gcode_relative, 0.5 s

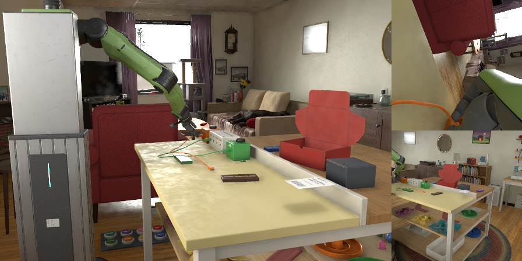R 383 -623 43, 13 -64 -75, 99 17 3, 2, tips 15 33 125, 16 57 126, 6 44 74, -10 40 66. Base. Camera -1499 -369 387, 98 -13 -17, -14 -99 -1

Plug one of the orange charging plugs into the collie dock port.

G91 G1 X0.0 Y0.0 Z0.0 A0.0 B0.0 C0.0 S0.0
M100 (thumb) 2.2 19.8 -7.7
M100 (index) 4.0 -19.7 -8.7
M100 (middle) 0.0 0.0 -2.6
M100 (ring) 0.0 0.0 -2.6
